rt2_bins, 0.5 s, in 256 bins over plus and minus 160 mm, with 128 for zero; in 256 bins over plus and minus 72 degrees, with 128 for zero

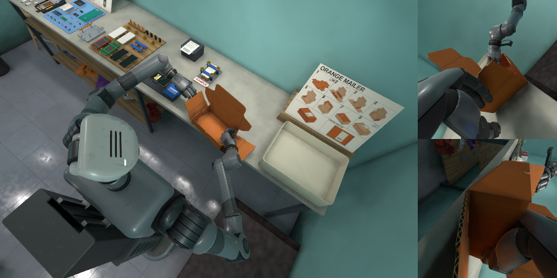R 583 -134 837, 87 -13 -48, 14 99 -1, 0, tips 14 41 122, 24 55 124, 6 55 124, -13 55 120. L 599 201 886, 16 -44 -89, 12 90 -42, 34, tips 17 -22 123, 26 -72 124, 6 -73 124, -15 -72 121. Base. Camera 55 -236 1775, 41 19 -89, 59 -80 10

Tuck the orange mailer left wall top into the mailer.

0 128 129 128 128 128 128 255 128 128 128 128 128 128 128 128 128 128 128 128 124 97 141 126 129 128 122 128 134 128 129 121 128 128 119 128 127 121 128 128 128 128
